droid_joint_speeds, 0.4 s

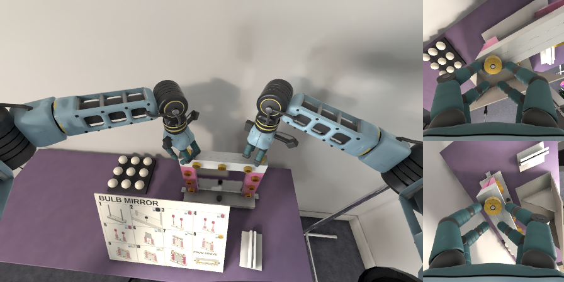R joints 61 43 -66 108 -109 99 93, 446 -157 1063, -1 1 -100, -83 56 2, 38, tips 19 -27 131, 19 27 131, -19 15 129, -19 -15 129. L joints 85 30 -95 99 -95 84 -57, 453 75 1062, -1 0 -100, -59 -80 1, 37, tips 19 26 131, 19 -27 131, -19 -15 128, -19 15 128. Torso joints 854. Base. Head -2 52. Camera 130 -3 1547, 61 -3 -79, -4 -100 0

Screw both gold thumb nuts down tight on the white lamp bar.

[0.09, 0.11, -0.15, 0.17, 0.08, -0.08, -1.97, 0.65, 0.000, 0.006, 0.000, 0.000, -0.006, 0.000, 0.000, 0.008, 0.002, 0.000, -0.008, 0.001, -0.01, -0.01, 0.00, 0.01, -0.01, 0.00, 0.33, 0.65, 0.000, -0.003, 0.000, 0.000, 0.010, 0.001, 0.000, -0.008, 0.003, 0.000, 0.008, 0.003, 0.000, 0.000, 0.000, 0.000, 0.00, 0.00]
